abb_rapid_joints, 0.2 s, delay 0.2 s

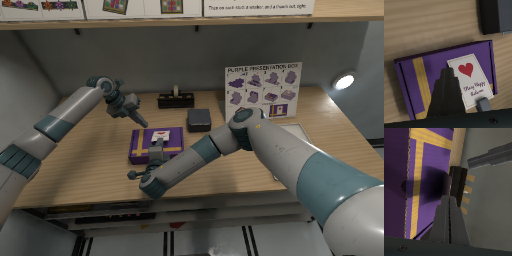R joints 66 -2 -120 95 -1 -98 30, 621 99 931, 93 0 -37, 37 0 93, 0. L joints 53 31 -52 77 74 -80 32, 710 172 947, 8 -42 -90, -3 -91 42, 0. Torso joints 854. Base. Camera 135 -4 1576, 65 -5 -76, -7 -100 0
T_ROB_R: MoveAbsJ [66.2,-2.2,-120.5,95.1,-1.2,-98.1,30.2], vmax, fine, tool0;
T_ROB_R: g_MoveTo 0.3;
T_ROB_L: MoveAbsJ [53.4,31.1,-52.0,76.8,74.2,-79.7,31.8], vmax, fine, tool0;
T_ROB_L: g_MoveTo 0.0;
Set_torso [854.2];
Set_base [0.0,0.0,0.0];

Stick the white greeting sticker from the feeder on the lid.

T_ROB_R: MoveAbsJ [63.4,-3.3,-122.9,92.0,-2.9,-97.4,32.4], vmax, fine, tool0;
T_ROB_R: g_MoveTo 0.0;
T_ROB_L: MoveAbsJ [51.8,24.7,-54.3,73.7,69.6,-75.8,34.4], vmax, fine, tool0;
